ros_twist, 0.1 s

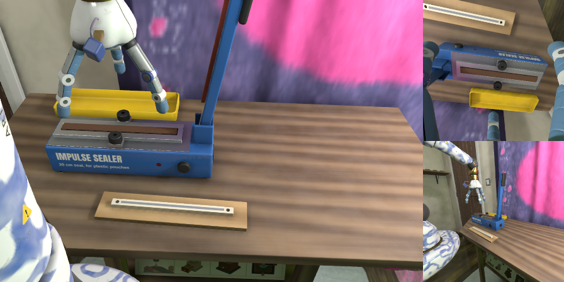R 409 62 217, 0 -1 -100, 22 98 -1, 142, tips 0 -82 147, 71 41 147, -71 41 147. Base. Camera -34 -162 527, 75 12 -65, 18 -98 3

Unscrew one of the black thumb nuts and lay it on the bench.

twist: {linear: {x: 0.087, y: 0.076, z: -0.110}, angular: {x: 0.08, y: -0.04, z: -1.23}}
gripper: {position: 0.142}
thumb: {thumb_x: 0.000, thumb_y: 0.000, thumb_z: 0.000}
index: {index_x: 0.000, index_y: 0.000, index_z: 0.000}
middle: {middle_x: 0.000, middle_y: 0.000, middle_z: 0.000}
cmd_vel: {linear: {x: 0.000, y: 0.000}, angular: {z: 0.00}}
